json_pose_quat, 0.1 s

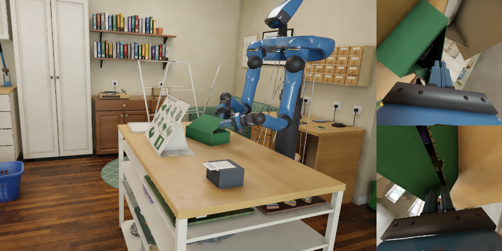R 518 128 942, 41 67 -62, -78 -10 -62, 14. L 566 203 952, 64 -72 -27, 47 9 88, 4. Base. Camera 1389 1654 1309, -38 -90 -22, -93 38 5
{"right": {"position": [0.518, 0.128, 0.942], "rotation": [0.436, -0.740, 0.512, 0.022], "gripper": 0.014}, "left": {"position": [0.566, 0.203, 0.952], "rotation": [0.596, 0.668, 0.436, 0.091], "gripper": 0.004}, "base": [0.000, 0.000, 0.000]}

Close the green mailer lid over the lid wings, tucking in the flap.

{"right": {"position": [0.519, 0.129, 0.934], "rotation": [0.435, -0.740, 0.512, 0.022]}, "left": {"position": [0.561, 0.202, 0.945], "rotation": [0.607, 0.667, 0.417, 0.107], "gripper": 0.000}}
